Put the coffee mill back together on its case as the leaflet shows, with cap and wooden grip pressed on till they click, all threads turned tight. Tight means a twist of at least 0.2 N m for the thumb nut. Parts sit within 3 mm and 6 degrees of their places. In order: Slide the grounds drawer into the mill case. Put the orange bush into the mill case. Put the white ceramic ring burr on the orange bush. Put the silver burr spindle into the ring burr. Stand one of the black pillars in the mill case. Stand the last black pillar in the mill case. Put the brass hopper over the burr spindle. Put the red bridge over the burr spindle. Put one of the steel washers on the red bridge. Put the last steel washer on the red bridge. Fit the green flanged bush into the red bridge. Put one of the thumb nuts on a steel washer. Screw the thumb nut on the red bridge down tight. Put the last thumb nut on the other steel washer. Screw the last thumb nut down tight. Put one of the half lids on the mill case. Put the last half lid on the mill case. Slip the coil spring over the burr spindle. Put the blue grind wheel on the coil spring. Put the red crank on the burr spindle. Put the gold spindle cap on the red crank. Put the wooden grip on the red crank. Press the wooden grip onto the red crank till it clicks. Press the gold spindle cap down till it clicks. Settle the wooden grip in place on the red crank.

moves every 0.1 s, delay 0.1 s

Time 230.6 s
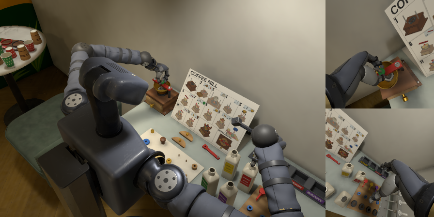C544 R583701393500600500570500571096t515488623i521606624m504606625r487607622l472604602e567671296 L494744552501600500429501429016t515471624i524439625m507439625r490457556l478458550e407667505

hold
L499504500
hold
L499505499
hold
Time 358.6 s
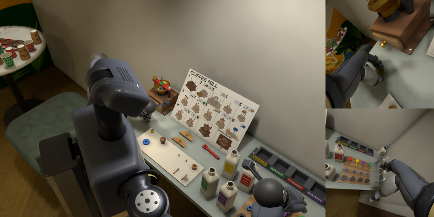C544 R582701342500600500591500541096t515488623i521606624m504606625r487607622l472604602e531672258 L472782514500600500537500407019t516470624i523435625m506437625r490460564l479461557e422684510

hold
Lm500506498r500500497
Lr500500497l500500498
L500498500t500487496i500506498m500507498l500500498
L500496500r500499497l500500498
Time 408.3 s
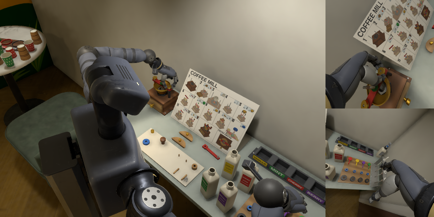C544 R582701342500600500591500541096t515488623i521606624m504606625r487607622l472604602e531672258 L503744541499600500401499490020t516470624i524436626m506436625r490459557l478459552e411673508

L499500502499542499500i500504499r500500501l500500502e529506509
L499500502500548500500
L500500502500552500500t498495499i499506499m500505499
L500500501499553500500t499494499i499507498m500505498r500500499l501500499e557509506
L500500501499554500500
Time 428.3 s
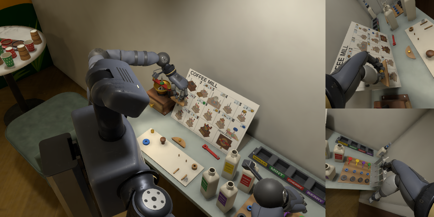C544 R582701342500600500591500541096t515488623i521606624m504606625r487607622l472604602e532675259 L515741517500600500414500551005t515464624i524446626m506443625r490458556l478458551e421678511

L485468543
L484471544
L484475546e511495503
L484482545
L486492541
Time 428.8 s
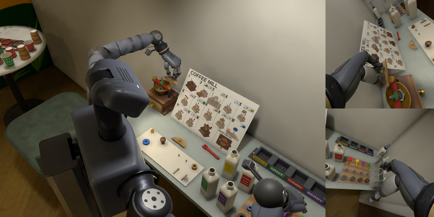C544 R582701342500600500591500541096t515488623i521606624m504606625r487607622l472604602e532674259 L506724541500600499414500551005t515464624i524446626m506443625r490458556l478458551e423676511

L488508533
L491522525
L494531516
L497532508
L499528502
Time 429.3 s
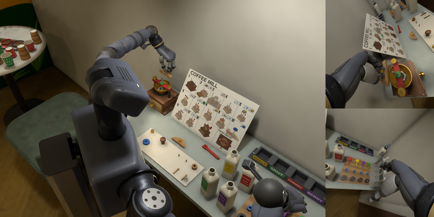C544 R582701342500600500591500541096t515488623i521606624m504606625r487607622l472604602e532674258 L500730557500600499414500551005t515464624i524446626m506443625r490458556l478458551e432678512

L499520501
L500512500
hold
hold
hold
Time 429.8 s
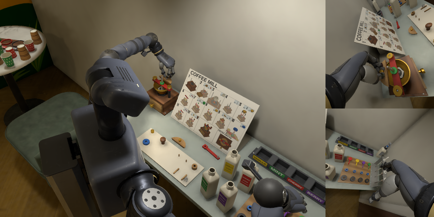C544 R582701342500600500591500541096t515488623i521606624m504606625r487607622l472604602e532674258 L500740558500600499414500551005t515464624i524446626m506443625r490458556l478458551e433681512

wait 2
L499500499500499499500t502491498r500499500
L499500499501499498500
L498500499502499497500
L498500499502499497500
L499503499
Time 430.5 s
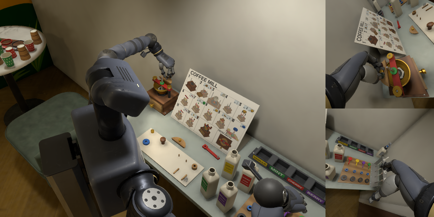C544 R582701342500600500591500541096t515488623i521606624m504606625r487607622l472604602e532674258 L499740557502600501413501550005t515464624i524446626m506444625r490457556l478458551e430681512

L499507499500500499500
L498509499500500499500
L496507497
L496504496
L497502497
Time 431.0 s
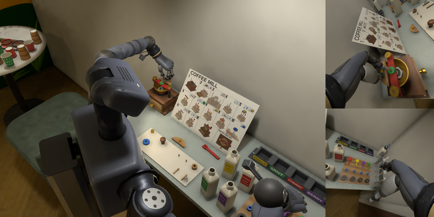C544 R582701342500600500591500541096t515488623i521606624m504606625r487607622l472604602e532674258 L498743557505600502413503549005t515464624i524446626m506444625r490457556l478458551e428681512

L499503499
L500505500
L500505500
L500504501
hold
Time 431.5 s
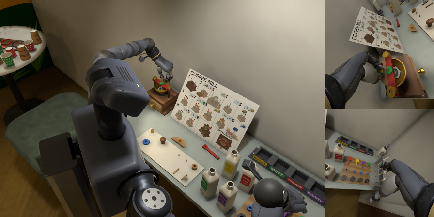C544 R582701342500600500591500541096t515488623i521606624m504606625r487607622l472604602e532674258 L498745556505600502413503549005t515464624i524446626m506444625r490457556l478458551e427681512

hold
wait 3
Lt501495499i499503499m500503499
Lt501500500i500501500m500501500
Lt500502500i500498500m500498500
Lt500503500i500497500m500497500
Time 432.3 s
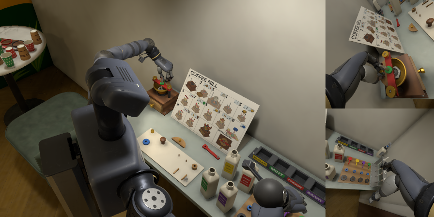C544 R582701342500600500591500541096t515488623i521606624m504606625r487607622l472604602e532674258 L498745556505600502413503549006t516465625i524446626m506443626r490457556l478458551e427682512

Lt500503500i500496500m500496500
Lt500506500i500489500m500493500r500501502l500501501
Lt500503500i500492500m500495500r500501504l501502505
Ll500501504
Lr500501506l500501503
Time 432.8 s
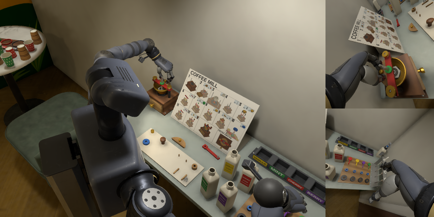C544 R582701342500600500591500541096t515488623i521606624m504606625r487607622l472604602e532674258 L498745556505600502413503549020t515471625i524436626m506436626r490458559l478460554e427682512

Lr500501505l500501504
Lr500501505l501501504
Lr500500502
L500498500r500500501l501500502
L500494500r500500501
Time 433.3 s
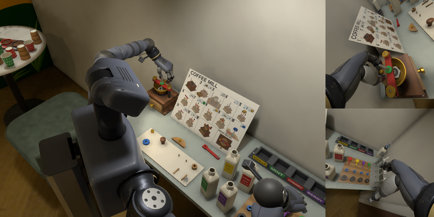C544 R582701342500600500591500541096t515488623i521606624m504606625r487607622l472604602e532674258 L498745556505600502413503549020t515471625i524435626m506435626r490459565l479461559e427682512

L500489500
L500483499
L500481500
L500484500
L500490500
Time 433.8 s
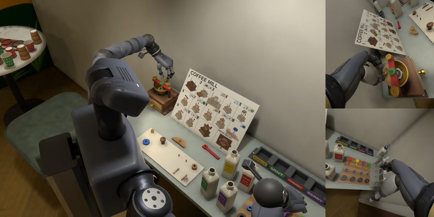C544 R582701342500600500591500541096t515488623i521606624m504606625r487607622l472604602e532674258 L498738556505600502413503549020t515471625i524435626m506435626r490459566l479461560e426680512

hold
hold
hold
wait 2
L500492499t500502500i500499500m500499500
L501483496
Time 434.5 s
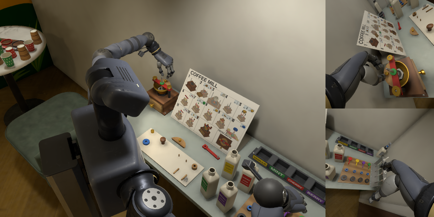C544 R582701342500600500591500541096t515488623i521606624m504606625r487607622l472604602e532674258 L498736556504600502413503549021t515471625i524435626m506435626r490459566l479461560e426679512

L502478488500501500500
L505478478499503501500
L508485465498504501500
L511496454498505502500
L511507449498505502500
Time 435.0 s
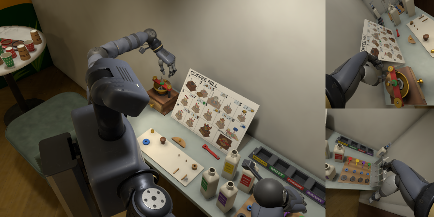C544 R582701342500600500591500541096t515488623i521606624m504606625r487607622l472604602e532674258 L501727544503600500415503553023t515473625i524434626m506435626r490459566l479461560e421677511

L512513447498506502500
L512518447497506502500
L511520449497506502500
L511522450498505502500
L512523450498505501500
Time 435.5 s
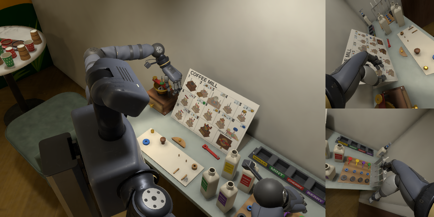C544 R582701342500600500591500541096t515488623i521606624m504606625r487607622l472604602e532674259 L507735517499600497421501562023t515473625i524434626m506435626r490459566l479461560e417676510

L511525450498506501500
L511526451498506502500e513508503
L511527452498505502500e517509503
L511528453498505502500e519511503
L509531457499505502500e522514502
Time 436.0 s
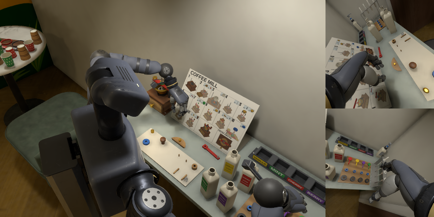C544 R582701342500600500591500541096t515488623i521606624m504606625r487607622l472604602e532674258 L513749490495600494428501569023t515473625i524434626m506435626r490459566l479461560e423680511

L509532463499504501500e522516501
L506531473499503501500e519515500
L503529483e513511500
L501522493
L500515498
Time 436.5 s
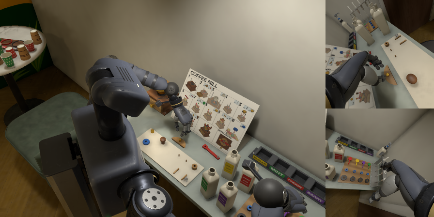C544 R582701342500600500591500541096t515488623i521606624m504606625r487607622l472604602e532674258 L517766475492599493432500573023t515473625i524434626m506435626r490459566l479461560e434688512

L500508501
hold
hold
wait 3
L500503500
L500508499
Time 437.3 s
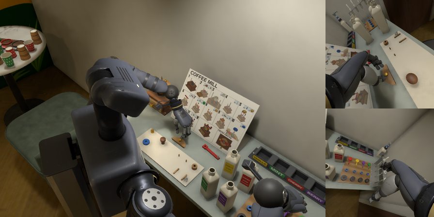C544 R582701342500600500591500541096t515488623i521606624m504606625r487607622l472604602e532674259 L517768475492599493432500573023t515473625i524434626m506435626r490459566l479461560e435689511

L500514499500501500500
L501518500
L500519500
L500516500
L500511500
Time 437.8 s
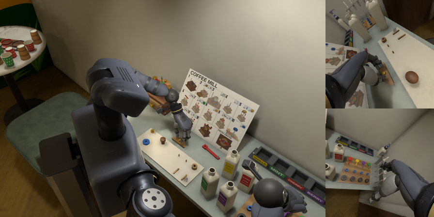C544 R582701342500600500591500541096t515488623i521606624m504606625r487607622l472604602e532674259 L517776475492599493432500574023t515473625i524434626m506435626r490459566l479461560e437693511

hold
L500501500
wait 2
Lt500494500i500508500m500506500
hold
L500500500t500494499i499508499m500506499
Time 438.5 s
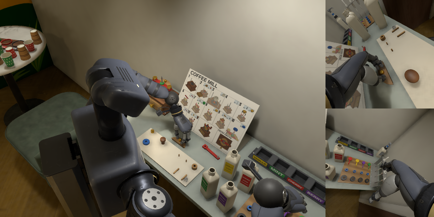C544 R582701342500600500591500541096t515488623i521606624m504606625r487607622l472604602e532674259 L517779475492599493432500573021t515472625i524436626m506436626r490459566l479461560e438694510

Lt500494499i499508499m500506499
Lt500495500i500507500m500506500
Lt500501500i500501500
Lt500498499i499502499m500501499
Lt501492497i499503498m500502498r500500498l500499498
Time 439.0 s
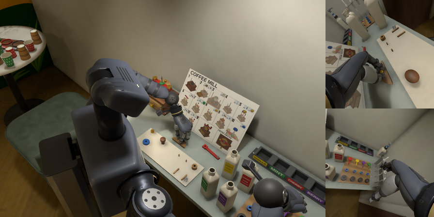C544 R582701342500600500591500541096t515488623i521606624m504606625r487607622l472604602e532674259 L517779475492599493432500573007t515466625i524445627m506444626r490459566l479461560e438694510

Lm500501498r500500497l501500497
Li499504499m500503499l501500497
Lr500500497l501500497
Li499505498r500500497
Lt501492498m499504498l500500498
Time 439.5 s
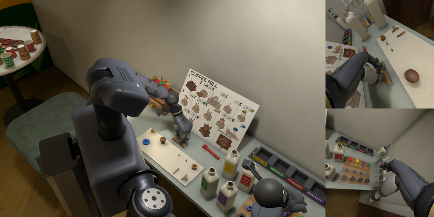C544 R582701342500600500591500541096t515488623i521606624m504606625r487607622l472604602e532674259 L517779475492599493432500574006t515465624i524445626m507443625r490460563l479461556e438694510

Lr500500497l500500498
Ll500499498
L500499500r500499497l500499498
L500496500t501491498
L499491501500499500500r500499498l500499499
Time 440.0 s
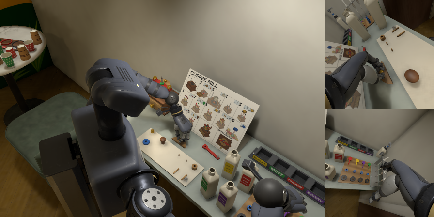C544 R582701342500600500591500541096t515488623i521606624m504606625r487607622l472604602e532674259 L517779475492599493432500574005t515465624i524446625m506444625r490459559l479460553e438694510

L497487502500497500500r500499498l500499499
L494483505500491500500l500499499
L490481509500485500500
L485480513500480500500t501491497m500505498r499499499l500499499
L483481515499476500500
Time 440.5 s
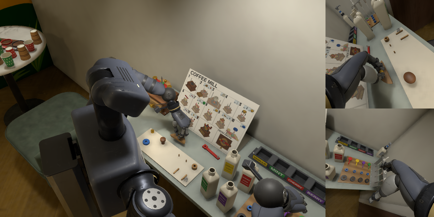C544 R582701342500600500591500541096t515488623i521606624m504606625r487607622l472604602e532674259 L515772477493599492423500564005t515464624i524446625m506443625r490458557l478459551e431689511

L482482517499474500500
L483483517500473500500i498505498
L484484517500473500500
L484485518500473500500
L485486518500473500500
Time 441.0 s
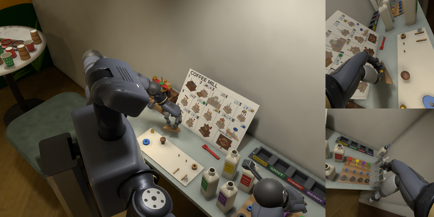C544 R582701342500600500591500541096t515488623i521606624m504606625r487607622l472604602e532674259 L506762486498599490403500522005t515464624i524446625m506443625r489457556l478458551e414678508

L486486518500473500500
L487486519499473500500
L488487520499473500500
L488488520500473501500
L489488519500473501500
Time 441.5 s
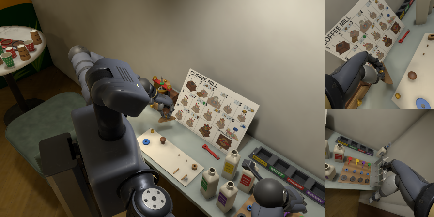C544 R582701342500600500591500541096t515488623i521606624m504606625r487607622l472604602e532674259 L498755496503599490404500473005t515464624i524446625m506443625r489457556l478458551e402670504

L489487519500472500500
L490487520500472500500e490499495
L491488521500473500500e492504496
L492489521500473500500e497502499
L492489521500473501500e501502501
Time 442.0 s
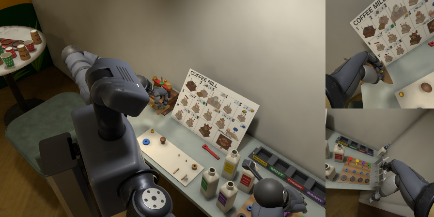C544 R582701342500600500591500541096t515488623i521606624m504606625r487607622l472604602e532674258 L492748507508599493429500430005t515464624i524446625m506443625r489457556l478458551e397668500

L493488521500474501500
L494489521500474500500
L494489521500473500500
L495489522500473500500
L496490522500473501500
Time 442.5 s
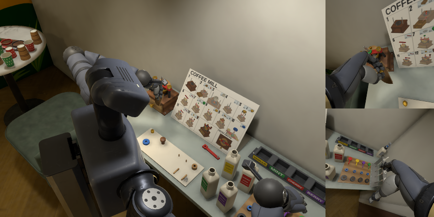C544 R582701342500600500591500541096t515488623i521606624m504606625r487607622l472604602e532674258 L489742518511599497471500404005t515464624i524446625m506443625r489457556l478458551e399670502

L497490523500473501500
L498490523500474500500
L498491523500474500500
L499491523500473501500
L499493523500473501500
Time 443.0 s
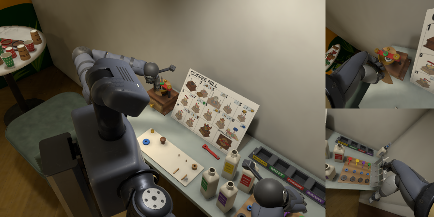C544 R582701342500600500591500541096t515488623i521606624m504606625r487607622l472604602e532674259 L487736530511599502521499402005t515464624i524446625m506443625r489457556l478458551e407673506

L500494523500474500500
L501496521501477500500
L501498519501480501500
L501503515500484501500t500491497m500506497
L501509510500489500500
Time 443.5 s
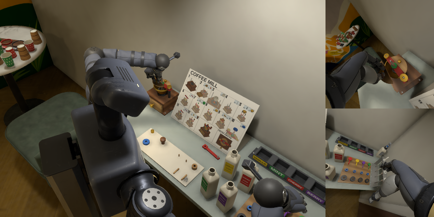C544 R582701342500600500591500541096t515488623i521606624m504606625r487607622l472604602e532674258 L486734542508599506561500421005t515464624i524446625m506443625r489457556l478458551e419676510

L500512506500494500500
L500513502
L500510500
L500505500501500500500
hold
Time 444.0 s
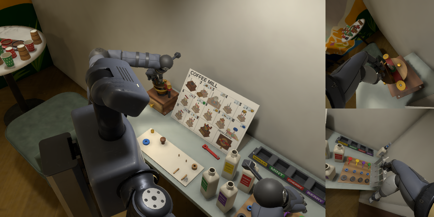C544 R582701342500600500591500541096t515488623i521606624m504606625r487607622l472604602e532674258 L487739545507599507570500428005t515465624i524446625m506443625r489457556l478458551e423678511

hold
hold
hold
L500500500499500501500
L500500500498500502500i499504499
L501500501497501503500
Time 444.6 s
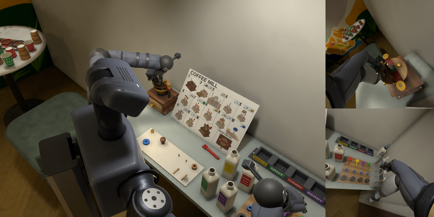C544 R582701342500600500591500541096t515488623i521606624m504606625r487607622l472604602e532674259 L487739545507600507570500428005t515465624i524446625m506443625r489457556l478458551e423678511

L501500501496501504500
L501500500497501504500
L501499500498501503500
hold
hold
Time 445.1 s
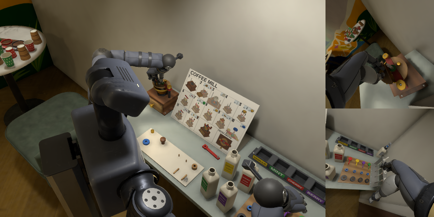C544 R582701342500600500591500541096t515488623i521606624m504606625r487607622l472604602e532674259 L487739545501600501568501427005t515464624i524446626m506443625r489457556l478458551e426679512

L500500500
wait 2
L500500500500500499500
L499500500501500498500
L499501500502500498500
L499502500502500498500
